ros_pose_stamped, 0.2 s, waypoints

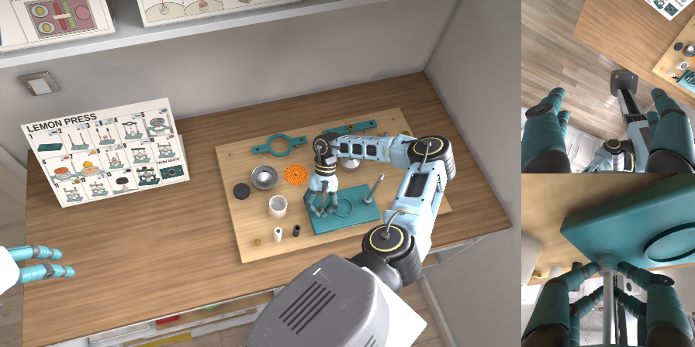R 294 -358 927, -43 47 -77, -74 -67 0, 23, tips 18 -19 131, 19 20 131, -19 7 126, -19 -7 127. L 412 260 1467, 0 0 -100, 0 -100 0, 112, tips 19 66 131, 19 -66 131, -19 -66 131, -19 66 131. Base. Camera 98 81 2047, 33 -32 -89, -69 -72 0
right_pose: {position: {x: 0.2944, y: -0.3580, z: 0.9267}, orientation: {x: -0.859, y: 0.383, z: 0.311, w: 0.138}}
right_gripper: {position: 0.0231}
right_thumb: {thumb_x: 0.0181, thumb_y: -0.0194, thumb_z: 0.1306}
right_index: {index_x: 0.0186, index_y: 0.0199, index_z: 0.1306}
right_middle: {middle_x: -0.0186, middle_y: 0.0073, middle_z: 0.1264}
right_ring: {ring_x: -0.0186, ring_y: -0.0068, ring_z: 0.1265}
left_pose: {position: {x: 0.4118, y: 0.2600, z: 1.4674}, orientation: {x: -1.000, y: 0.000, z: 0.000, w: 0.000}}
left_gripper: {position: 0.1117}
left_thumb: {thumb_x: 0.0186, thumb_y: 0.0661, thumb_z: 0.1311}
left_index: {index_x: 0.0186, index_y: -0.0661, index_z: 0.1310}
left_middle: {middle_x: -0.0186, middle_y: -0.0661, middle_z: 0.1310}
left_ring: {ring_x: -0.0186, ring_y: 0.0661, ring_z: 0.1310}
base: {forward: 0.0000, left: 0.0000, turn_left: 0.000}

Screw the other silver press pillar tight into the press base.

right_pose: {position: {x: 0.3048, y: -0.3704, z: 0.9471}, orientation: {x: -0.857, y: 0.387, z: 0.311, w: 0.139}}
right_gripper: {position: 0.0271}
right_thumb: {thumb_x: 0.0181, thumb_y: -0.0204, thumb_z: 0.1306}
right_index: {index_x: 0.0186, index_y: 0.0209, index_z: 0.1306}
right_middle: {middle_x: -0.0186, middle_y: 0.0123, middle_z: 0.1274}
right_ring: {ring_x: -0.0186, ring_y: -0.0128, ring_z: 0.1275}
left_pose: {position: {x: 0.4117, y: 0.2604, z: 1.4673}, orientation: {x: -1.000, y: 0.000, z: 0.000, w: 0.000}}
base: {forward: 0.0000, left: 0.0001, turn_left: 0.000}
